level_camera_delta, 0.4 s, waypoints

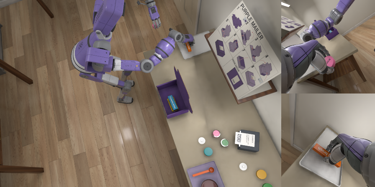R 120 1555 961, 0 100 0, 94 0 33, 19, tips 16 30 124, 21 65 125, 4 64 125, -13 63 122. L -117 1450 1085, 7 98 -20, -31 21 93, 43, tips 15 -17 125, 21 -74 125, 4 -76 125, -13 -69 122. Base. Camera 1599, -15 93 34, 99 15 0

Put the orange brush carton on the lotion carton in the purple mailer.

R467455463503489499485t499512497i500493498m500498499r500498500 L500500500500500500485t500489498i500507499m500504499r500500500 B500500500
